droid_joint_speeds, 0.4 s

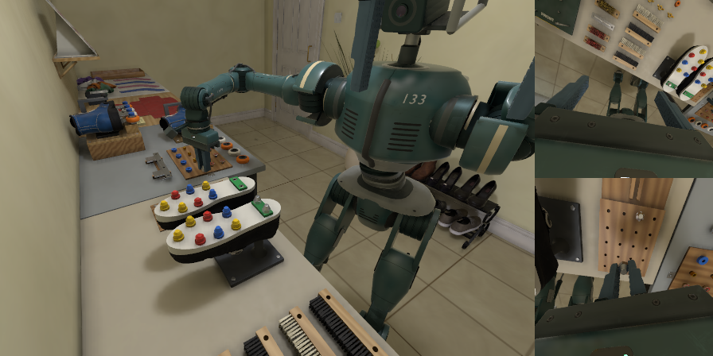R joints 74 92 -74 119 -89 89 20, 335 -421 138, 0 1 -100, 12 -99 -1, 16. L joints 148 14 -131 59 -34 105 -148, 470 152 481, 0 0 -100, 0 -100 0, 110. Torso joints 368. Base. Camera 728 203 527, -63 -58 -52, -68 74 1

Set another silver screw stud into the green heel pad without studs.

[0.19, -0.28, 0.25, 0.15, 0.18, 0.40, -0.24, 1.00, 0.00, 0.00, 0.00, 0.00, 0.00, 0.00, 0.00, 0.00, 0.000, 0.000, 0.000, 0.000]
